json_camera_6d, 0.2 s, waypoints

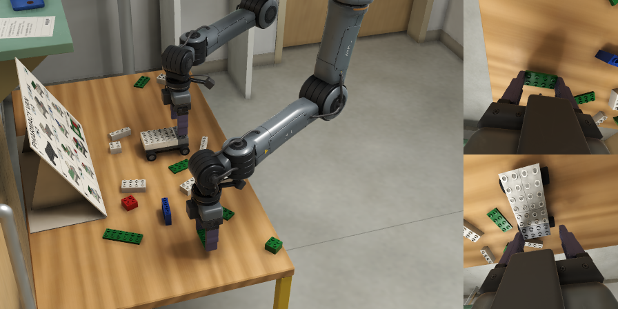R -152 -92 1899, -3 79 62, -29 -60 75, 73. L -61 196 1593, -3 79 61, -35 -58 74, 63. Base. Camera 1183, 3 -79 -62
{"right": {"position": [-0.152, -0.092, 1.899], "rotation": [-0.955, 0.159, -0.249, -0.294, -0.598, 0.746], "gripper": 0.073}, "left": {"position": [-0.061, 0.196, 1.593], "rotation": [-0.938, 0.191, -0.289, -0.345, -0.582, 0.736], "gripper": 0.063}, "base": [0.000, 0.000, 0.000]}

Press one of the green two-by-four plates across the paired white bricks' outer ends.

{"right": {"position": [-0.170, -0.124, 1.928], "rotation": [-0.976, 0.110, -0.187, -0.215, -0.609, 0.763], "gripper": 0.084}, "left": {"position": [-0.081, 0.161, 1.621], "rotation": [-1.000, -0.028, -0.009, 0.010, -0.618, 0.786], "gripper": 0.049}, "base": [0.000, 0.000, 0.000]}
